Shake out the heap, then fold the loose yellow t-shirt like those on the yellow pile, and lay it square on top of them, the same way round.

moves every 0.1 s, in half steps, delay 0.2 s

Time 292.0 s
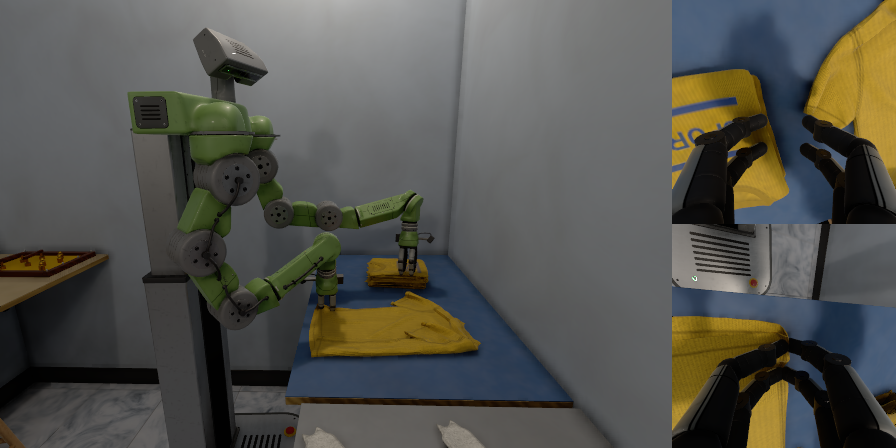C514 R491634510497593537494463593000t519499642i518508647m482502646r482493646e436596437 L567620547497599489464488408038t518527646i518474647m482473647r482527647e492566545

L511518460506514496500
L511520462506516496500
L509524466508516496500
L509530472508514496500
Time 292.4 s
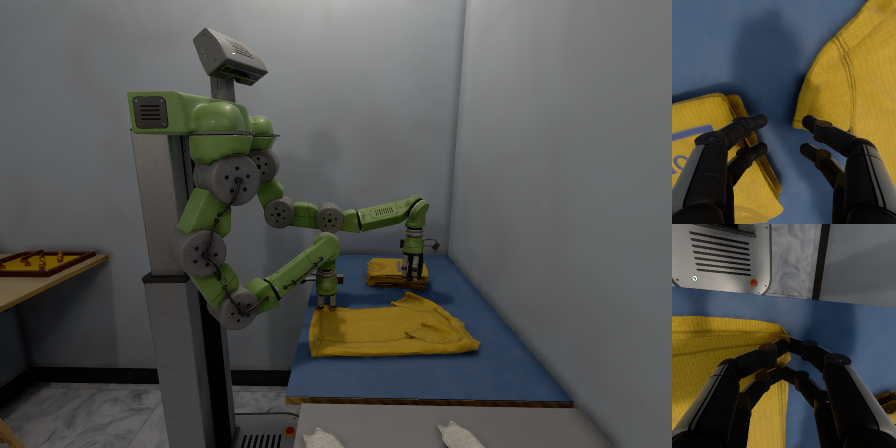C514 R491634510497593537494463593000t519499642i518509647m482502646r482493646e436596437 L569624539498600494454494412038t518527646i518474647m482473647r482527647e493567540

Ri500444441 L507536476506512498500
L507534482504510498500
L504532488504506498500
L502528494502504498500
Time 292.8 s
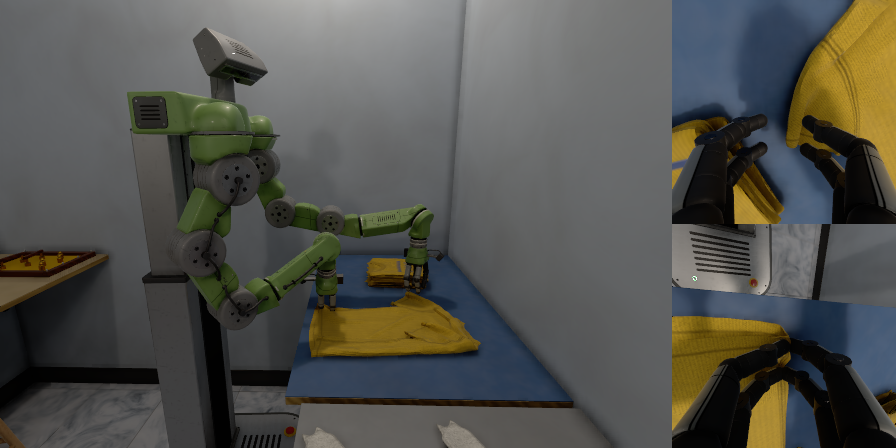C514 R491634510497593537494463593000t519500642i518509647m482502646r482493646e436596437 L572631534499600499446498416038t518527646i518474647m482473647r482527647e495569536

Rt499534471 L500520496502502498500
L498510498
L498502498
hold
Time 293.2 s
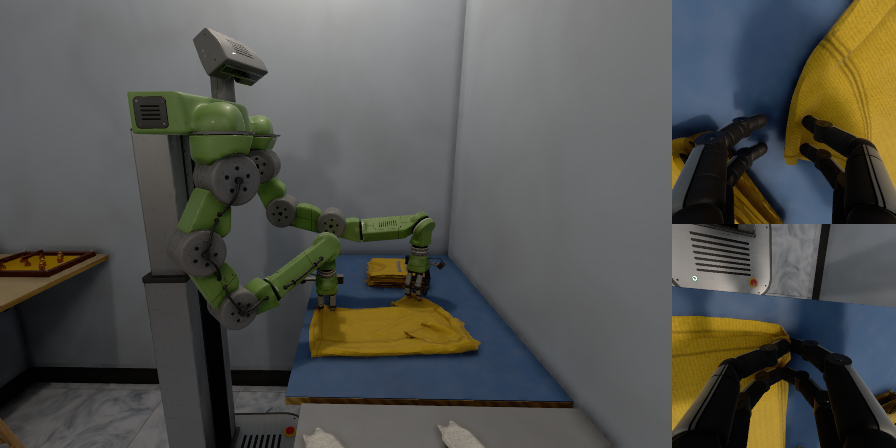C514 R491634510497593537494463593000t519500642i518509647m482502646r482493646e436596437 L572636533500600500444500417038t518527646i518474647m482473647r482527647e495570536

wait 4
L498500502
L498500502500502500500
hold
hold
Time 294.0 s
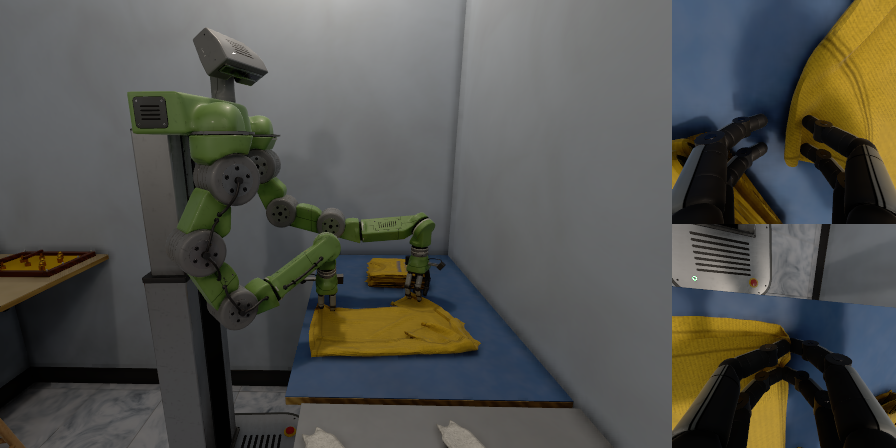C514 R491634510497593537494463593000t519500642i518509647m482502646r482493646e436596437 L572636533500600500444500417038t518527646i518474647m482473647r482527647e495570536

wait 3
L498500500
L498502500
L498504500
L498504500
L498502500
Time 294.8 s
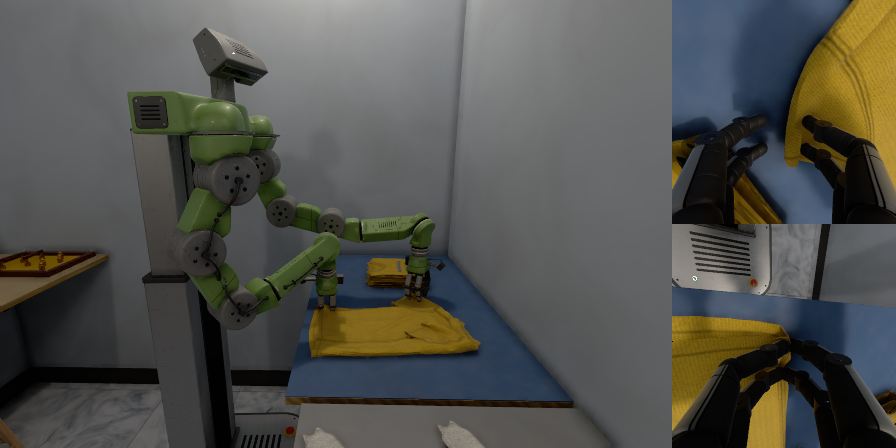C514 R491634510497593537494463593000t519500642i518509647m482502646r482493646e436596437 L572637533500600500444500417038t518527646i518474647m482473647r482527647e495571536

L498502498
L498504498
hold
hold
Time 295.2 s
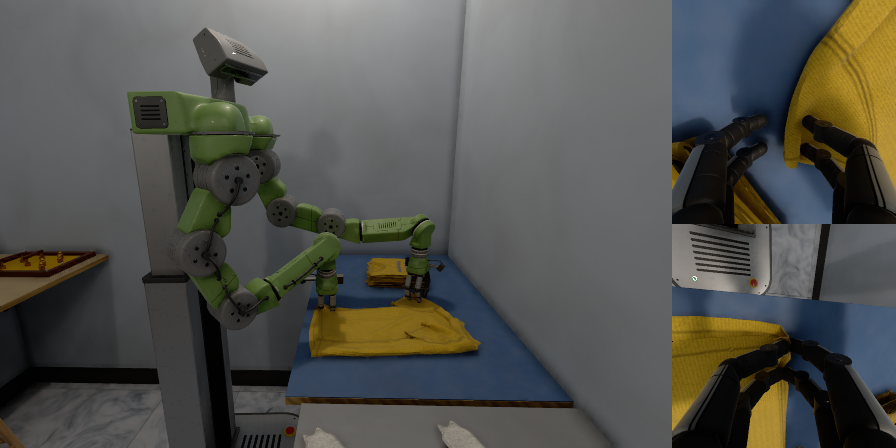C514 R491634510497593537494463593000t519500642i518509647m482502646r482493646e436596437 L572637533500600500443500418038t518527646i518474647m482473647r482527646e495571536

hold
Lt500500501
hold
Lr500500501
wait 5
Lr500501500
Lt500501500
hold
hold
hold
Ri500443440
hold
hold
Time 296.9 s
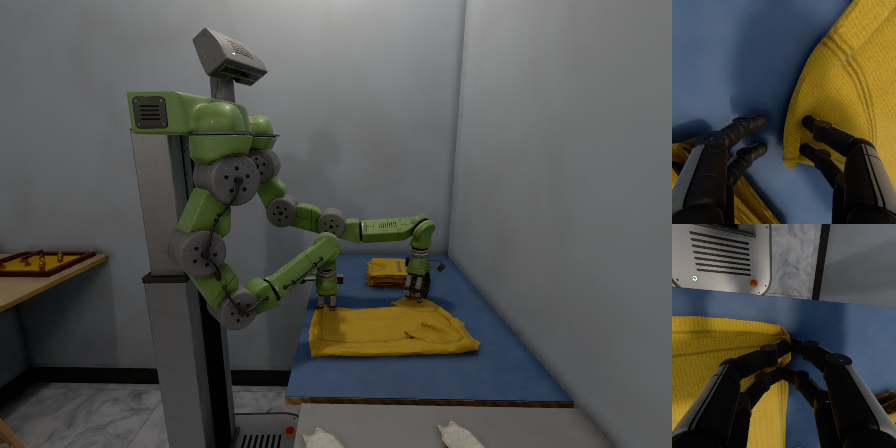C514 R491634510497593537494463593000t519502641i518512648m482502646r482493646e436596437 L572637533500600500443500418038t519527646i518474647m482473647r482527646e495571536

Lt500501500
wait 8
Lt501500500
Ri500442439
hold
Ri500441438 Lr500501501
hold
Rt499532473 Lt499500500
hold
Rt499531473
hold
Rt499530474
hold
hold
hold
hold
hold
hold
Ri500439437 Lt500501500
hold
hold
hold
hold
Lt500497500i500504500m500504500r500496500
Lt500496500i500506500m500505500r500495500
Lt500496500m500505500r500495500
Lt500496500i500506500m500505500r500495500
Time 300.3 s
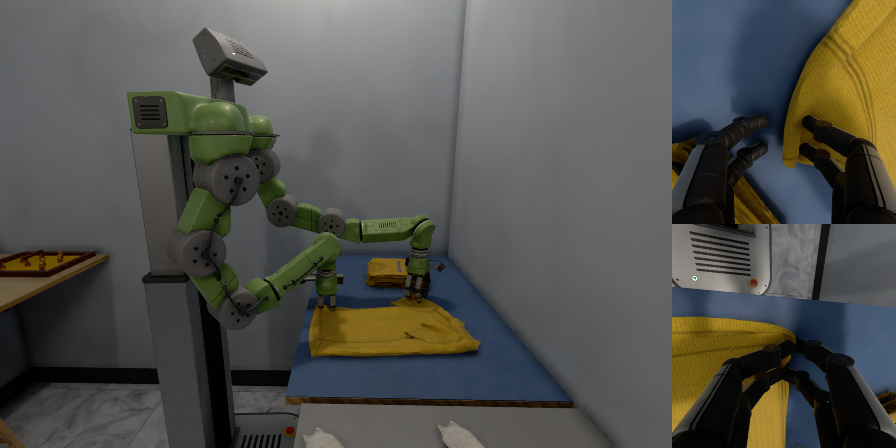C514 R491634510497593537494463593000t519505640i518514649m482502646r482493646e436596437 L572637533500600500443500418033t518525646i518476647m482475647r482525647e495571536

Lt500496500i500506500m500505500r500495500
Lt500496500i500506500m500505500r500495500
Lt500496500i500506500m500505500r500495500
Lt500496500i500506500m500505500r500495500
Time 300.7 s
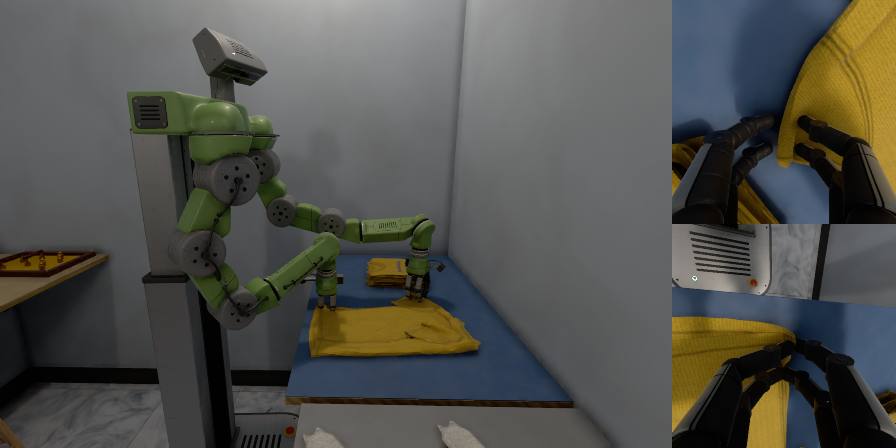C514 R491634510497593537494463593000t519505640i518514649m482502646r482493646e436596437 L572637533500600500443500418022t518521646i518483647m482481647r482520646e495571536

Lt500496500i500506500m500505500r500496500
Lt500496500i500506500m500505500r500496500
Lt500496500i500506500m500505500r500496500
Lt500496501i500506500m500505500r500496501
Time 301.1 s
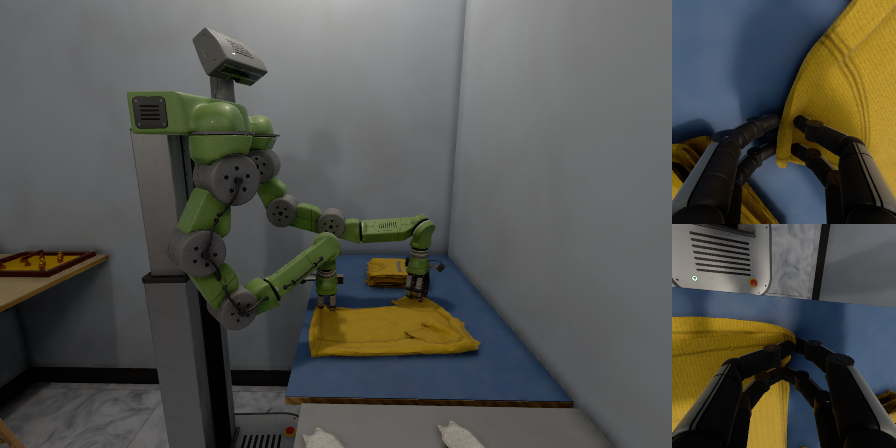C514 R491634510497593537494463593000t519505640i518514649m482502646r482493646e436596437 L572637533500600500443500418011t518517646i518489647m482486647r482515646e495571536

Lt500496500i500506499m500506499r500496500
Lt500495500i500506500m500506500r500495500
Lt500494500i500506500m500505500r500494500
Lm500505500
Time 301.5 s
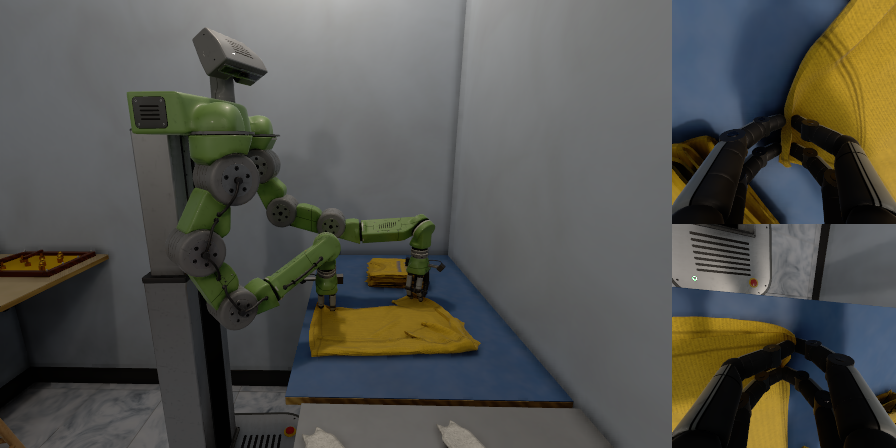C514 R491634510497593537494463593000t519505640i518514649m482502646r482493646e436596437 L572637533500600500443500418002t518513647i518495647m482492646r482511647e495571536

Lt500499500m500506500r500494500
Lt500499499i500504498m500507499r500493499
Lt500494497i500508496m500506497r500493497
L496504502t500474487i500533478m500532479r500467480
Lt500460473i500549454m500549455r500450456
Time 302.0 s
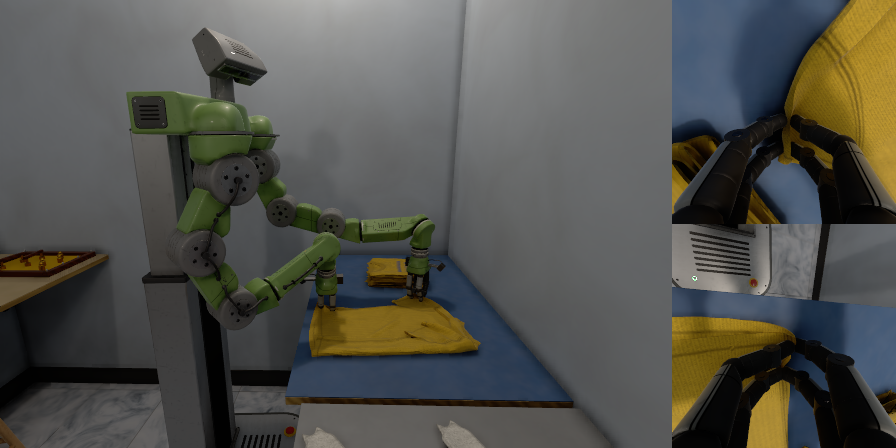C514 R491634510497593537494463593000t519505640i518514649m482502646r482493646e436596437 L572637533500600500443500417000t518513648i518496648m482494648r482510648e495571536

Lt500453462i500555435m500555438r500444439
Lr500444440
Li500555436m500554439
Lr500444441
hold
Lm500554440
L498504502t500454463
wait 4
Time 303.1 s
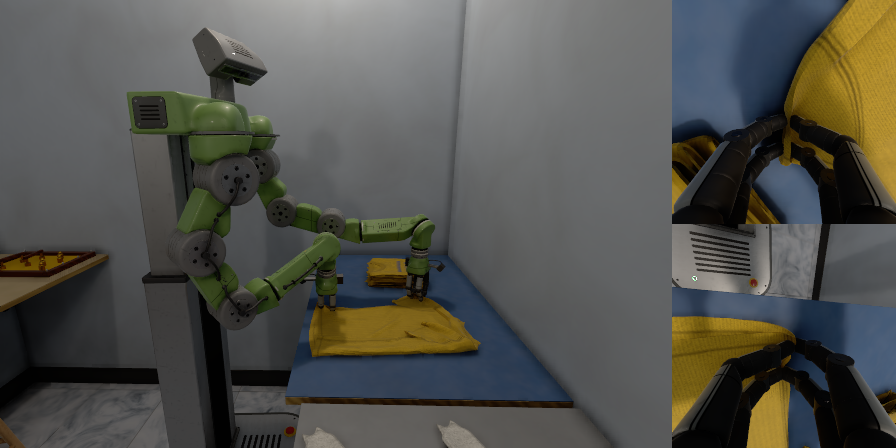C514 R491634510497593537494463593000t519505640i518514649m482502646r482493646e436596437 L572637533500600500443500418000t518512647i518497647m482494647r482510647e495571536

hold
L498502500
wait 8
L496496500500496500500
R500498500 L496488500500492500500
R498496498 L498476498500490498500
R498494498 L498464494500486498500
R498492496 L498456488500482500500
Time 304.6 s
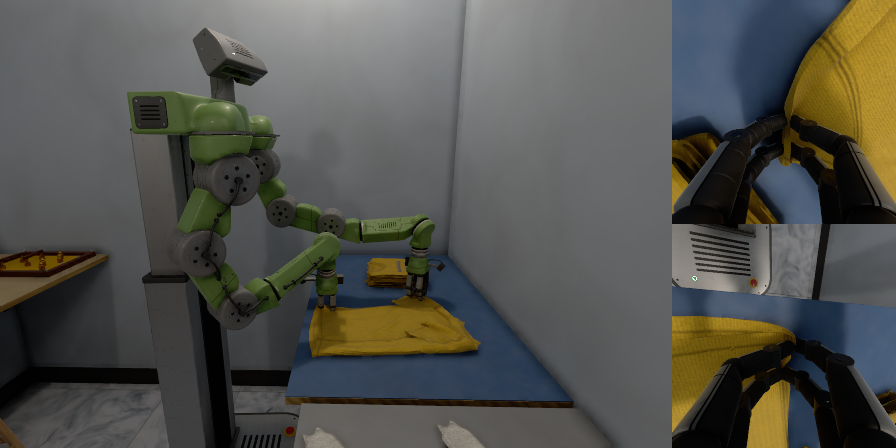C514 R491634510497593537494463593000t519505640i518514649m482502646r482493646e436596437 L572636533500600500447500416000t518512647i518497647m482494647r482510647e495570536

R498490494 L499452484500480500500
R498490492 L499454480498478500500
R498490490 L499458476498478500500
R498488488 L499460470500480500500
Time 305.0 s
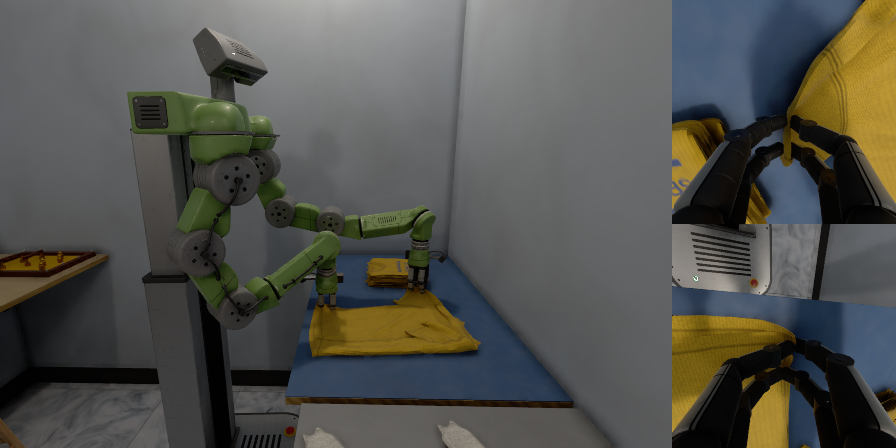C514 R491633509497593537494463593000t519505640i518514649m482502646r482493646e436596437 L572627530501600500458500409000t518512647i518497647m482494647r482510647e495568534

R498488488 L499462466500480498500
R498490486 L499466462500480498500
R499490484498500500500 L499472460498480500500
R499490484 L499476456498482500500
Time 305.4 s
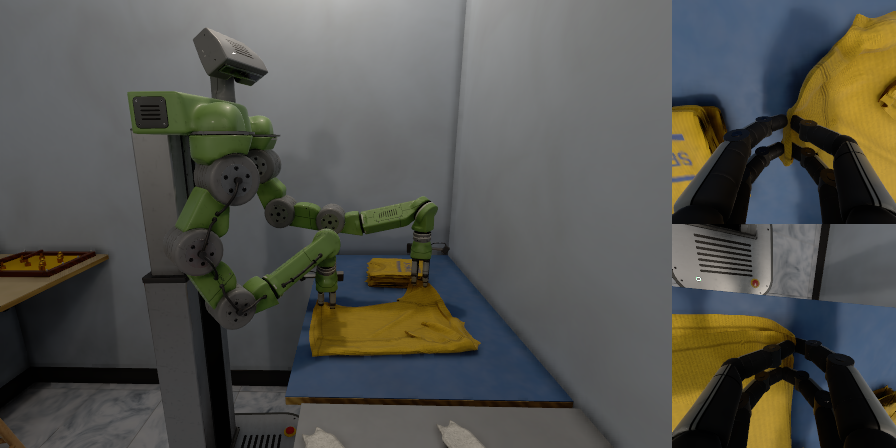C514 R491630506497593537494463593000t519505640i518514649m482502646r482493646e435595436 L572619524502600500472500404000t518512647i518497647m482494647r482510647e495566531

R499492484 L499480456498482498500
R499494482 L500484454498482498500
R499494482498500500500 L500484452498482500500
R499494482 L500488452500482500500
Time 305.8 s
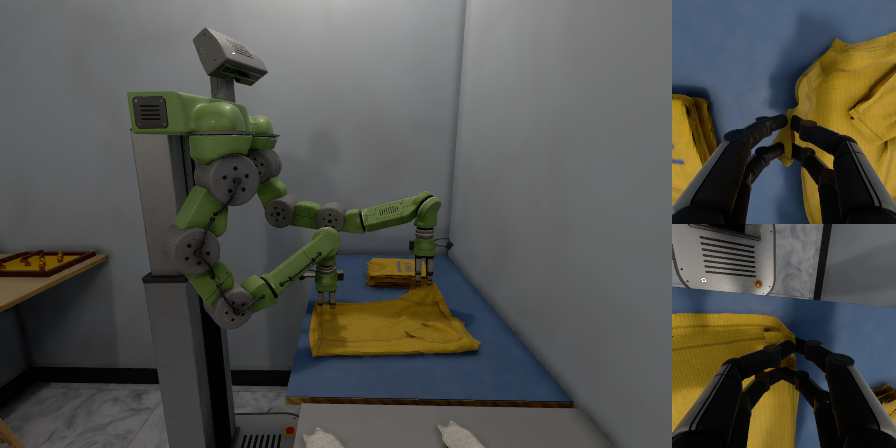C514 R491629503497593536494463593000t519505640i518514649m482502646r482493646e434595436 L573614515503600499486499401000t518512647i518497647m482494647r482510647e496564527

R499496482 L500490452500482498500
R501496482 L500492452498482498500
R499498482 L500496452498482498500
R499500482498500500500 L500500452498482498500
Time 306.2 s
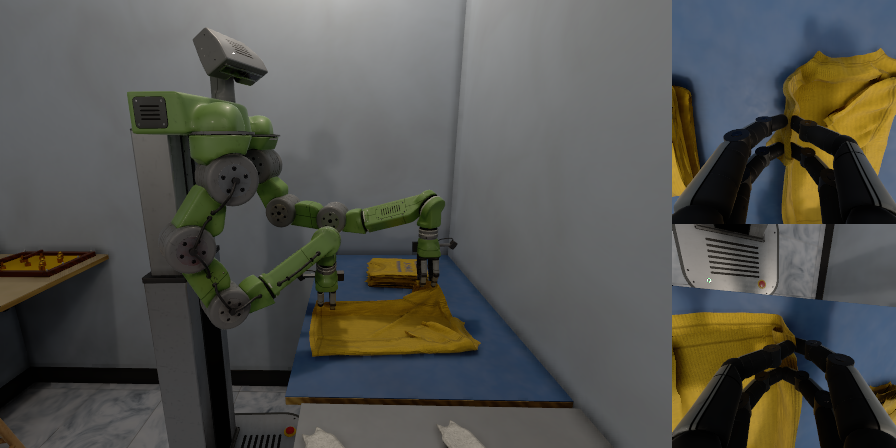C514 R491628499497593536494464593000t519505640i518514649m482502646r482493646e432594435 L573612504503600499499499400000t518512647i518497647m482494647r482510647e497563522

R499502482 L500502452498482498500
R499502482498500498500 L500506452498482498500
R499504482 L500508454498482498500
R499506482498500500500 L500512454496482498500
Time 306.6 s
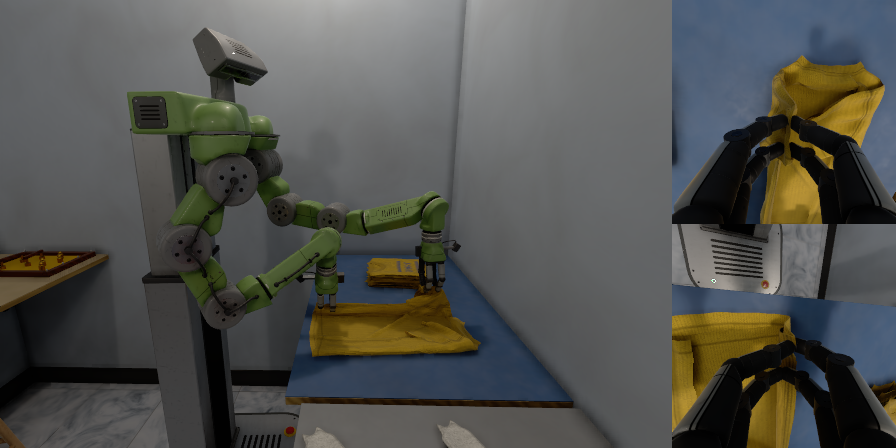C514 R491628495497594535494465593000t519505640i518514649m482502646r482493646e430594434 L573613494504600498512498401000t517512647i518497647m482494647r482510647e498563517

R499506484 L500514454496482498500t501454463
R499506484498500500500 L499516456498482498500
R499508484 L499518458498482498500
R499508484498500500500 L499524460498482498500
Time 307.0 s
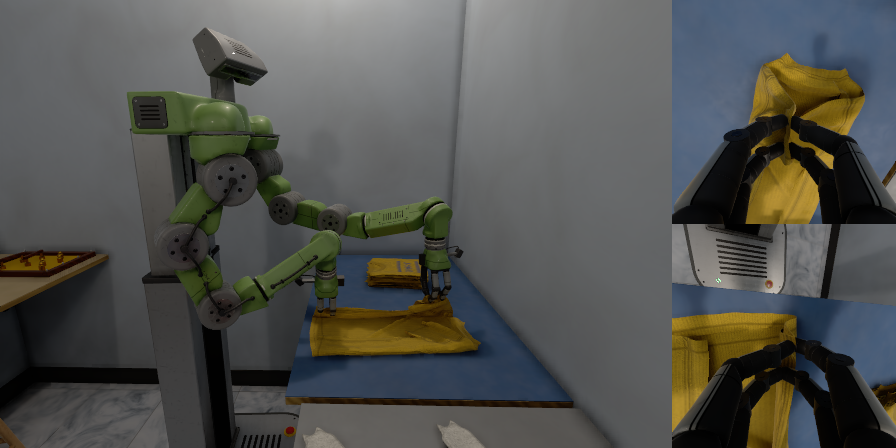C514 R491629491498594534494466594000t519505640i518514649m482502646r482493646e428593434 L574616484506600497525496403000t517512646i518497647m482494647r482510647e499563513

R498510486 L499528462496480498500
R500510488498500500500 L497532466496480498500
R500510490 L499534470496480498500
R498508492498500500500 L499534474496478498500
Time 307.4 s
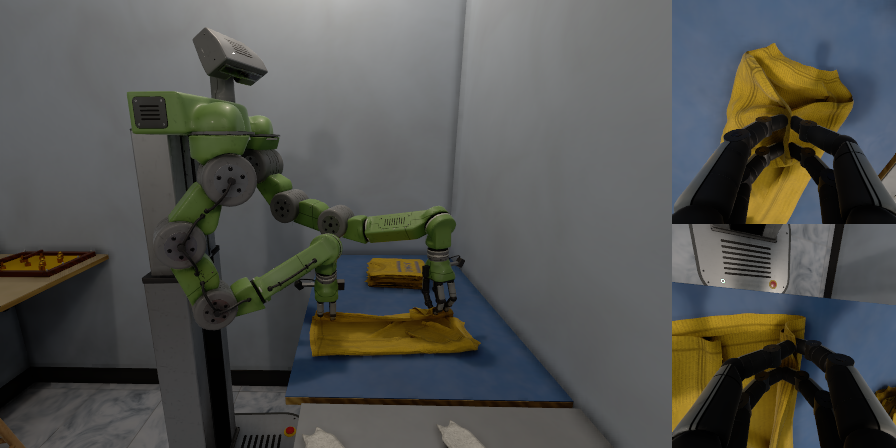C514 R491631487497594533494467594000t519505640i518514649m482502646r482493646e426593433 L574621475507600497539494408000t517512646i518497647m482494647r482510647e499563509

R498508494 L499534480496476498500
R498508494496500498500 L498530486496478498500
R498506496 L498524490496482498500
L498518494498486498500
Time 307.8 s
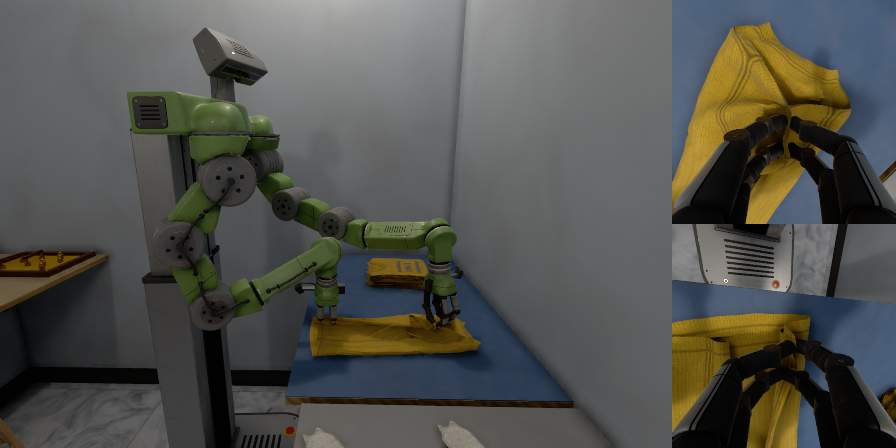C514 R492633485497595532494468594000t519505640i518513649m482502646r482493646e426593433 L574629469508600496553492416000t517512646i518497647m482494647r482510647e500564506

R498502500 L498512496498490498500
L498506500500494498500
hold
hold
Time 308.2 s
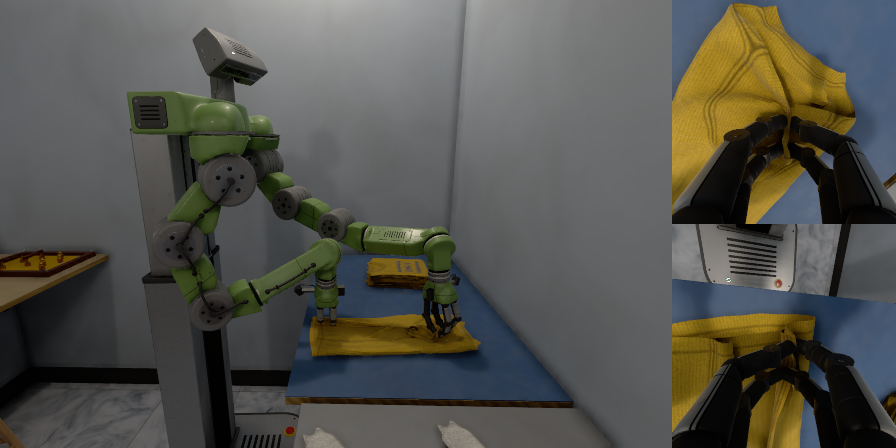C514 R491634485498595531493469595000t519505640i518513649m482502646r482493646e425593433 L574633468509599495561490421000t517512646i518497647m482494647r482510647e499565506

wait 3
R498500504
hold
hold
R498498502
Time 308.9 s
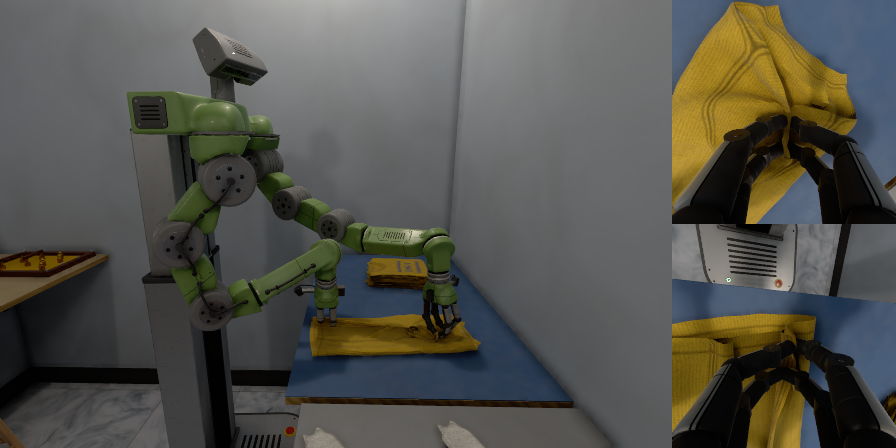C514 R491634485498595531493469595000t519505640i518513649m482502646r482493646e425594433 L574633468510599495561490421000t517512646i518497647m482494647r482510647e499565506

hold
Rt500528475i500440438m500449441r500553444 Lt502455464i500554438m500553441r500445442
Rt500516487i500450459m500460463r500542464 Lt502466477i500543460m500543462r500455462
R498500498t500489502i500482488m500492490r500509491 L500498500t502494494i500512488m500511490r500488490
R498498496t500468507i500513498m500524500r500480500 L500498498t502516500i500477499m500480499r500517499
R500498494t499465507i500519498m500527501r500477501 L502496496t501520501i500472500m500474500r500522500
R500498494t499466506i500524500r500478503 L502496496t500522502i500467502m500470502r500526502
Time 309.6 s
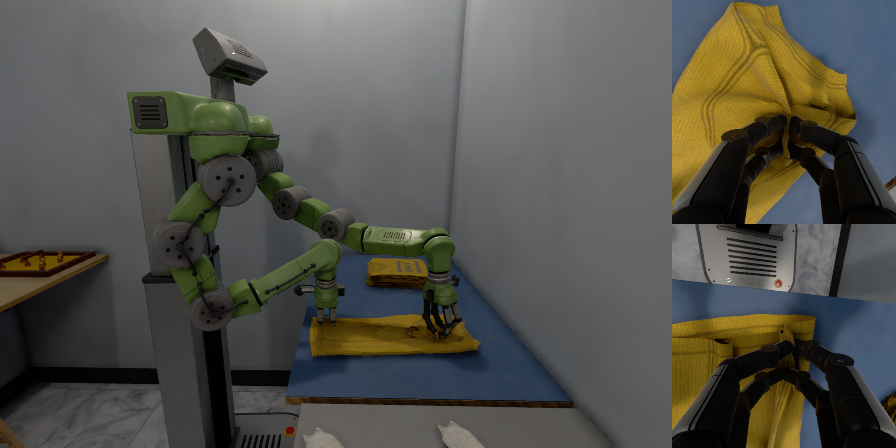C514 R491634484498595531493469595000t519495641i518511646m482505644r482492644e425593433 L574633468510599496561490421001t518513644i518495644m482493644r482510644e500565506

R498496494t500488501i500514500 L502496496t500509500i500483501m500485501r500514501
R498496494t500499500i500504500 L502496496t500501500i500496500m500496500r500504500
R498496494t500503499i500496500m500496499r500504499 L502494496t500497500i500505500m500505500r500495500
R498494494t500513497i500480496m500479494r500521494 L502496496t500484496i500525493m500524493r500475493
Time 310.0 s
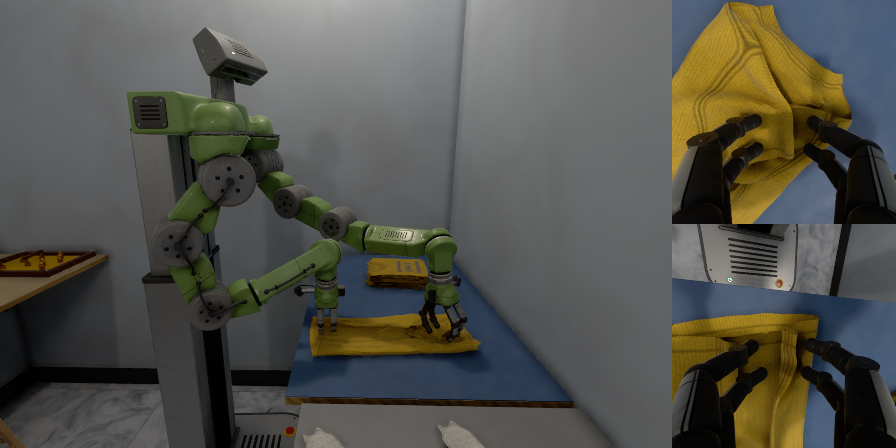C514 R492633483498595531493469595049t518466647i518532646m482529647r482471646e424593433 L575632467510599496561490421049t518532646i518467646m482468646r482532646e501563505

R498494494t500502500i500499501m500501500r500499500 L502496496t500471489i500542482m500541482r500458482
R498494496 L500494496t500471488i500540481m500539481r500460481
R500492496 L500494498t500513504i500482506m500482506r500518506
R500484498 L500484500m500473509r500528509
